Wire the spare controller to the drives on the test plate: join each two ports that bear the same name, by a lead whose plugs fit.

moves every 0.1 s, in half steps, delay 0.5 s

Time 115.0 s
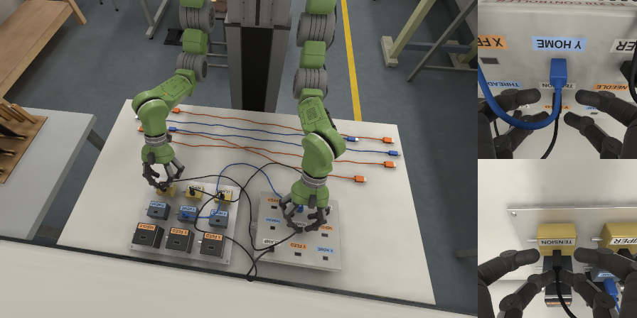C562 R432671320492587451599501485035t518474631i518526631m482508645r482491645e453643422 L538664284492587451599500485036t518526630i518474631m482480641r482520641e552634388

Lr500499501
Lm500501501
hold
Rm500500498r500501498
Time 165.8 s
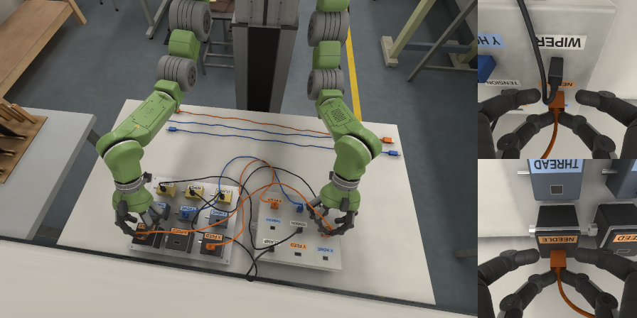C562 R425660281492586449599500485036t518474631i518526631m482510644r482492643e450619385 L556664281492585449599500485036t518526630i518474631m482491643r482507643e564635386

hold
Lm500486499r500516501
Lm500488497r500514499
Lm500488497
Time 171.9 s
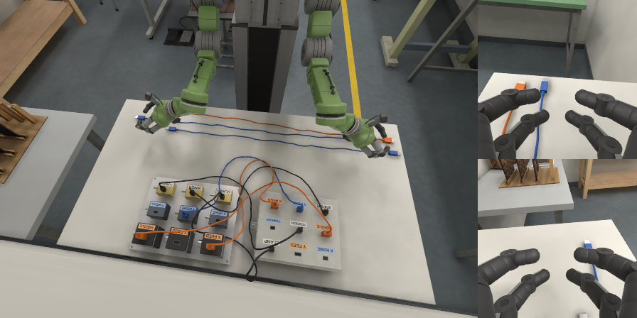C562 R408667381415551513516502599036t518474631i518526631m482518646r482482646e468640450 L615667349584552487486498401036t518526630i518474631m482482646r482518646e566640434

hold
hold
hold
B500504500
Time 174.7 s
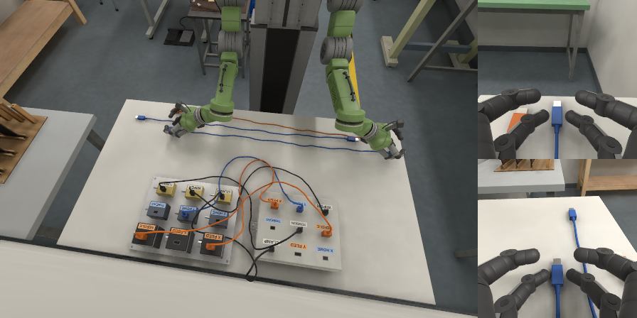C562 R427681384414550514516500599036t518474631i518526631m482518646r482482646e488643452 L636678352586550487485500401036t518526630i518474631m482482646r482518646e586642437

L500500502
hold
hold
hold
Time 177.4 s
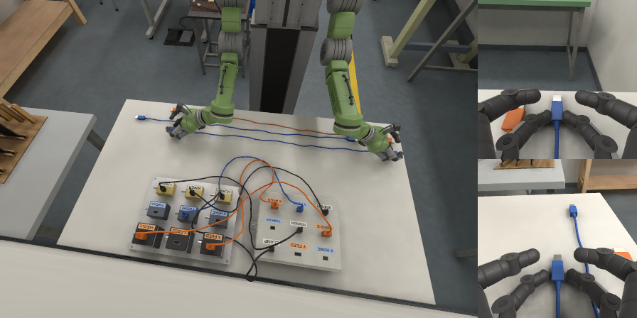C562 R427682384414550514516500599036t518474631i518526631m482518646r482481646e488643452 L636681351585550487485500401036t518526630i518474631m482487646r482513646e586643436

hold
Rr500523487
hold
hold
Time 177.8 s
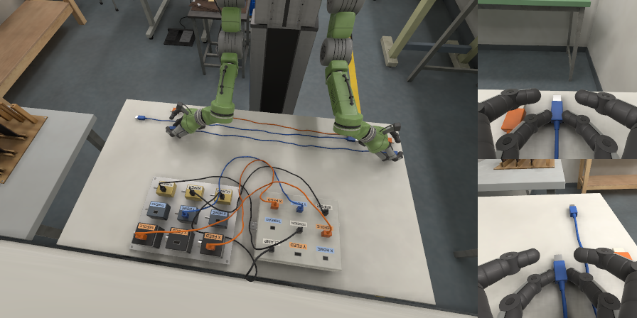C562 R427682384414550514516500599035t518474631i518526631m482517648r482490645e488643452 L636681351585550487484500401036t518526630i518474631m482487646r482513646e586643436

Rm500477490r500522488
hold
hold
R501480496497502497500 L495480495498498500500
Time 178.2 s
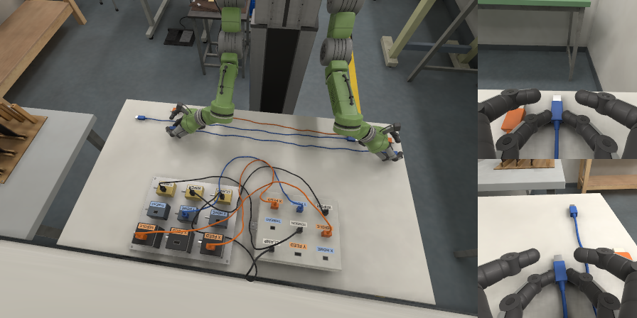C562 R427682384414550514516500599036t518474631i518526631m482517647r482491644e488643452 L636681351585550487485500401036t518526630i518474631m482487646r482513646e586643436

R503460487493506495500 L489460488497496505500
R503446477488512491500 L483442479492490512500
R502442471482516486500 L477436472488484517500
R502440465480520482500 L469432464483480522500
R503440458477522481500 L464434459481478525500
R502442454477522481500 L461438456481478525500
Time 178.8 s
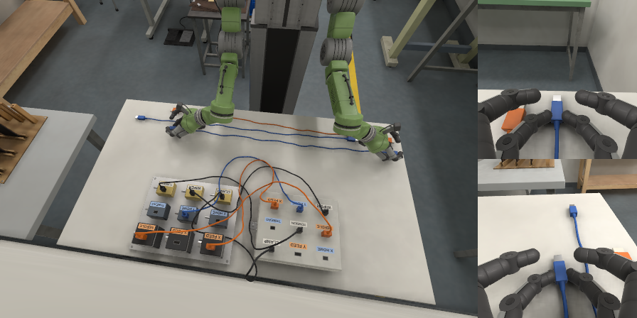C562 R427681384415551514517500599036t518474631i518526631m482517647r482491644e488643451 L636680351585550487485499401036t518526630i518474631m482487646r482513646e586643436

R501444452475522481500 L459442456483478524500
R501446452475522479500 L455444455483478526500
R503448450477522479500 L452446453481478527500
R503452448477524481500 L451450454481478527500
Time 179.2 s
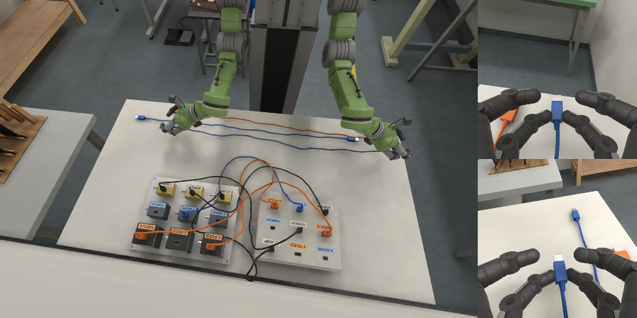C562 R428667376424562517530511595036t518474631i518526631m482517647r482491644e487638439 L629666344579561491498487401036t518526630i518474631m482487646r482513646e585637424

R504454446475524481500 L449454454481478525500
R504456446475522481500 L446458453481478525500
R504458446475520481500e479450452 L445460455481478527500e495480468
R506460445475522479500 L443460456481478527500
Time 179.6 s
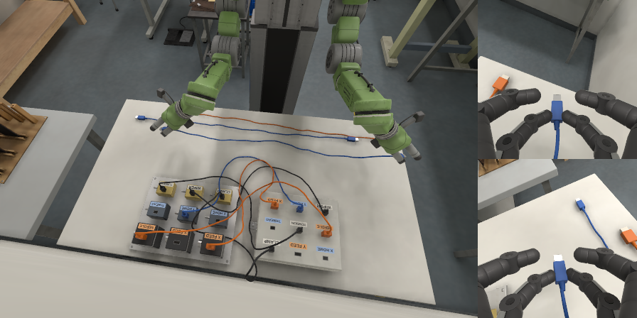C562 R429656365437576516548522585035t518474631i518526631m482517647r482491644e483631426 L620654334568574494518476405036t518526630i518474631m482487646r482513646e584629409

R508460445475522479500 L441460456481478527500
R509462442475522479500 L439464457481480525500
R511462442475522481500 L437466459481480525500
R513464442477522481500 L433468460481478525500
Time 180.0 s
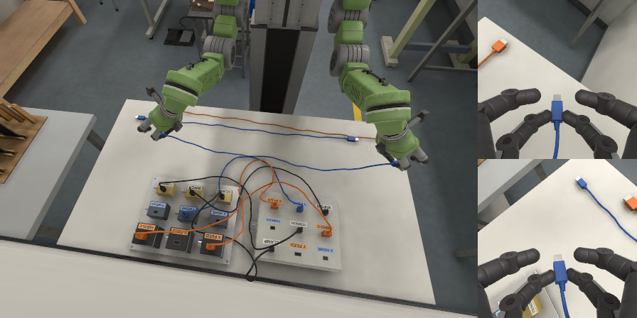C562 R430648355449585513563527573035t518474631i518526631m482517647r482491644e479624416 L609646324556583494536469412036t518526630i518474631m482487646r482513646e582623399

R515466441477520481500 L432470462480478527500
R518466443475520481500 L430472465480480527500
R520468442473522481500 L427474467481480525500
R524472441475522479500 L425478468481478525500
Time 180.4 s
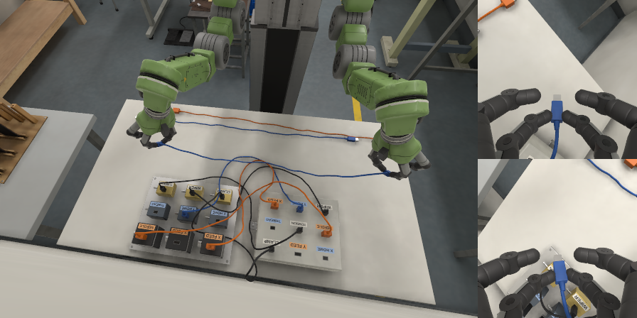C562 R432640342464593504578527556035t518474631i518526631m482517647r482491644e475615406 L596638314541591489556466424036t518526630i518474631m482487646r482513646e580616389

R525476439475522479500 L423480466481478527500
R525480437475522481500 L423484466481480527500
R527486437475522481500 L423488468479480525500
R527504438475522481500 L421492469479478525500
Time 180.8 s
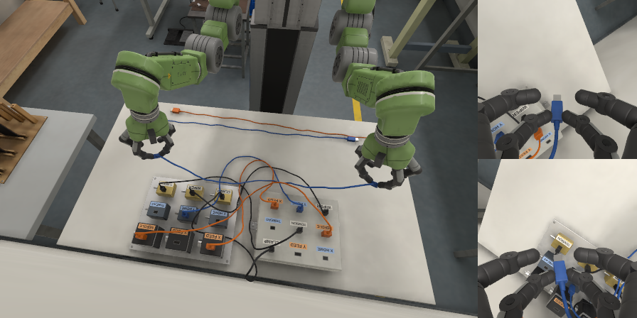C562 R435633328478597493589523538035t518474631i518526631m482517647r482491644e471610397 L581632305525595482573469439036t518526630i518474631m482487646r482513646e576612382

R526522445473522481500 L421498469481478527500
R520546461473522480500 L427518469481478527500
R513568476475522479500 L434542472481480525500
R510584490475522481500 L455570482483482522500
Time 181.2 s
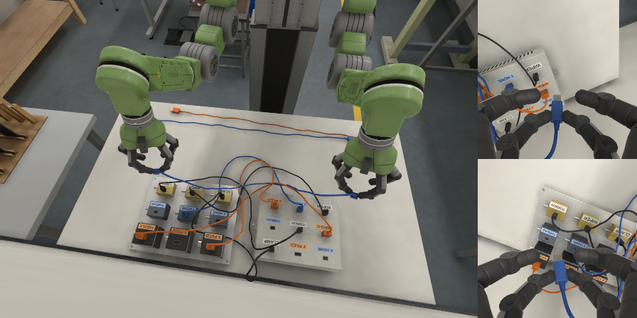C562 R441628312491597476598513516035t518474631i518526631m482517647r482491644e467612386 L561628295510595470588478458036t518526630i518474631m482487646r482513646e569615374

R508592498478518485500 L475590491486486518500
R507586503486510491500 L494592499490492510500
R505574503493504497500 L500576502
R502558502 L505560503
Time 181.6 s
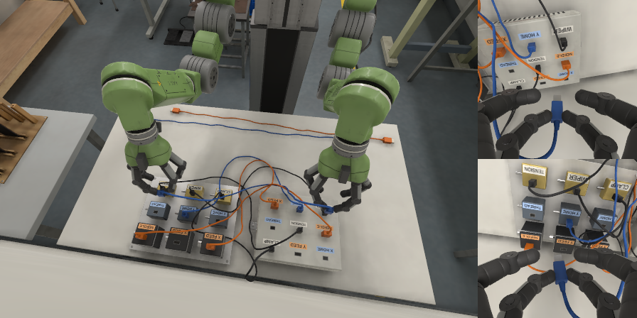C562 R446633301499593462600502501035t518474631i518526631m482517647r482491644e467619385 L546629288500592460596489474036t518526630i518474631m482487646r482513646e565619371

R500540502 L504542501
R501522504 L503526503
R501512504 L501512504500500502500
L501510504
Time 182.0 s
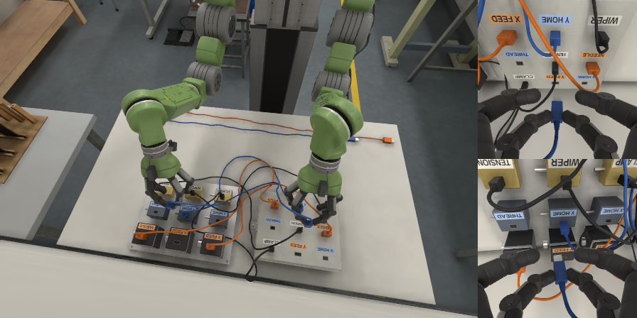C562 R447653299504586450599489488035t518474631i518526631m482517647r482491644e469634396 L538647285494587450599499485036t518526630i518474631m482487646r482513646e566632380

hold
hold
hold
hold
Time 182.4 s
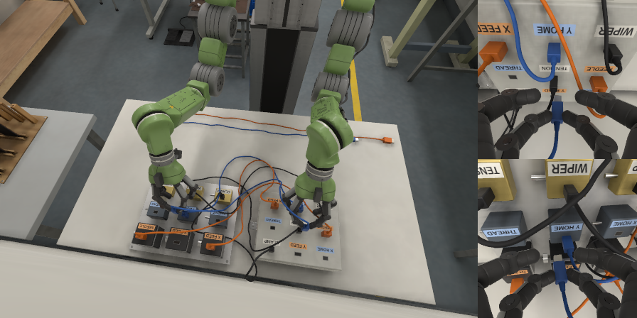C562 R448660299503586449599489488036t518474631i518526631m482517647r482491644e470636398 L539654285493586450599499485036t518526630i518474631m482487646r482513646e567634382

B500491500
B500477500
B500464500
B500459500
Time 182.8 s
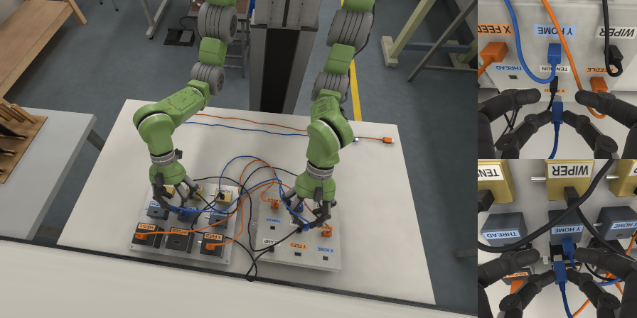C562 R448661299503586449599489488036t518474631i518526631m482517647r482491644e470636398 L539654285493586449599500485036t518526630i518474631m482487646r482513646e567634382

B500461499
B500470500
B500486500
hold
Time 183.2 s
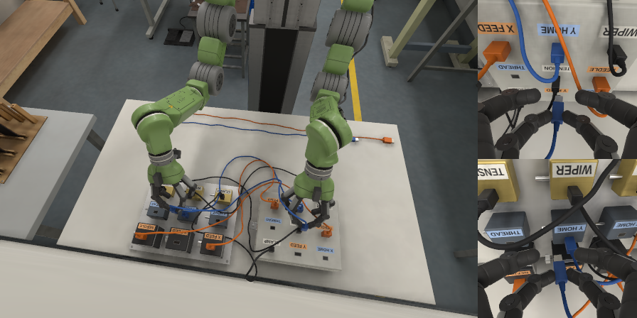C562 R445660299502586449599490488036t518474631i518526631m482517647r482491644e466636399 L537655285492586449599500485036t518526630i518474631m482487646r482514646e563634383

hold
hold
hold
hold
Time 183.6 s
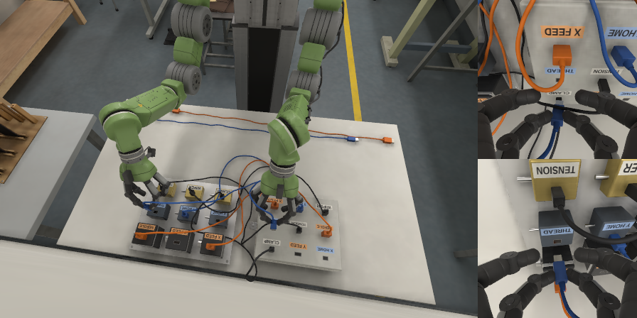C562 R424662302504586449599488488036t518474631i518526631m482517647r482491644e449636401 L515656288494586450599498485036t518526630i518474631m482487646r482514646e546635385

hold
hold
hold
hold
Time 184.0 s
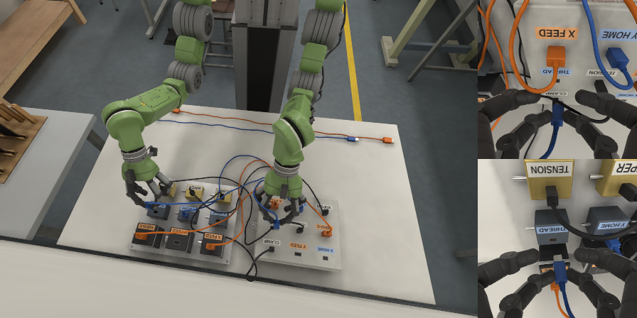C562 R429660301503586449599490488036t518474631i518526631m482517647r482491644e450636401 L520656288492586450599500485036t518526630i518474631m482487646r482514646e547634385

hold
R500500502 L500500502
R498512502e500510498 L498510502e500510498
R498524502e500524498 L498524502e500524498
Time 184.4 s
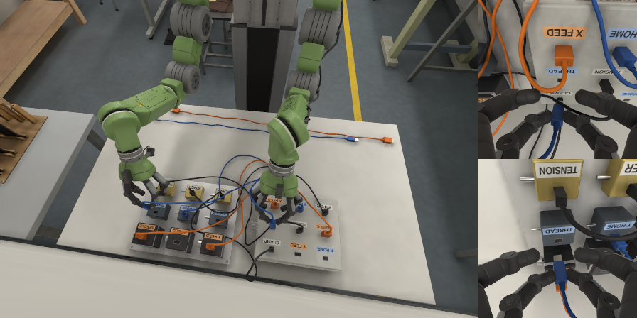C562 R426661302503586449599489488036t518474631i518526631m482517647r482491644e449636401 L517656288493586450599499485036t518526630i518474631m482487646r482514646e546634385

R501530504e499532496 L500530502e499532496
R502518502e499522496 L502520502e499522496
hold
R502498502
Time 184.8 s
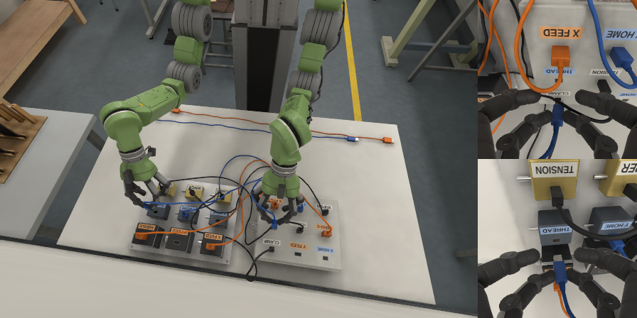C562 R427661301503586449599489488036t518474631i518526631m482517647r482491644e449637401 L518656288493586450599500485036t518526630i518474631m482487646r482514646e546635385

hold
hold
hold
L502482498
